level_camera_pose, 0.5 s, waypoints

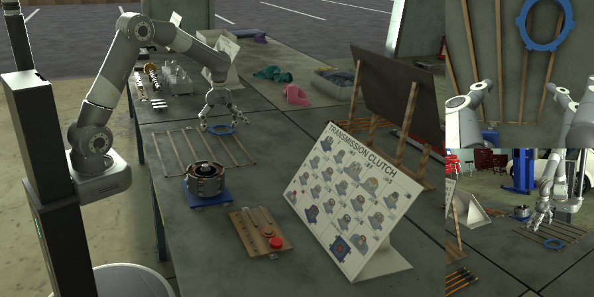R -16 663 1529, 0 100 0, 96 0 29, 109, tips 0 -67 176, 30 125 157, 0 65 178, -30 125 157. Base. Camera 1601, 0 45 89, 100 0 0
R496666632500600500596500529109t500500500i500500500m500500500r500500500 B500500500

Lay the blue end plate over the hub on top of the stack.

R499673664501600500596499529110
